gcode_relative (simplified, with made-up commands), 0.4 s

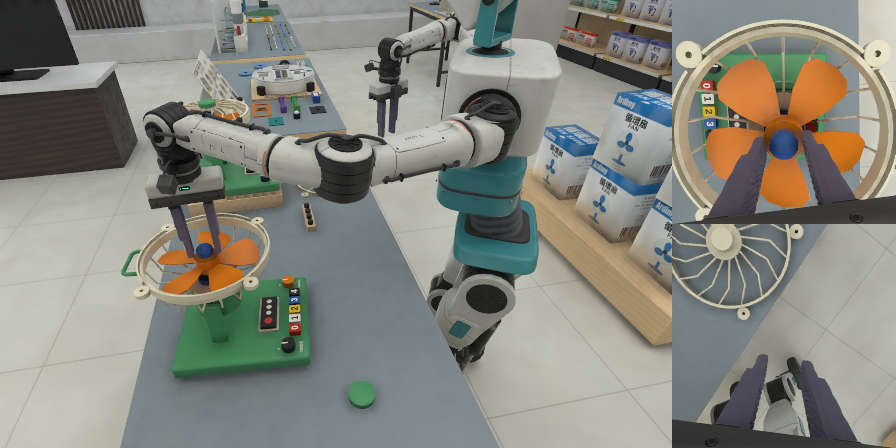R 353 -284 212, 0 0 -100, -55 -83 0, 38. L 543 484 252, 0 0 -100, 84 55 0, 42. Base. Camera 72 980 756, 28 -76 -59, -94 -33 -2

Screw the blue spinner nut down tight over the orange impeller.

T2 G91 G1 X0.3 Y-0.2 Z-0.3 A0.0 B0.1 C32.0 S1.8
